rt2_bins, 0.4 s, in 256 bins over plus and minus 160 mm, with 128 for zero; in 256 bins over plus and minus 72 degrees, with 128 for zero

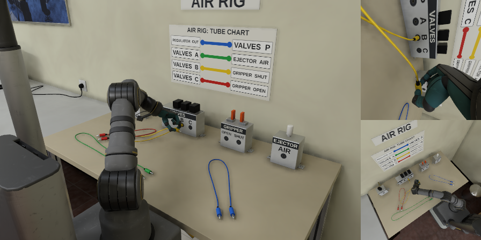R 529 202 93, -5 -65 -75, 100 -7 0, 4, tips 14 26 92, 16 47 93, 6 38 52. Base. Camera -291 -486 602, 71 58 -40, 63 -78 -3

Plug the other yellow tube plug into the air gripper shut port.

0 128 127 128 128 128 128 255 128 128 128 128 128 128 128 128 128 128 76 128
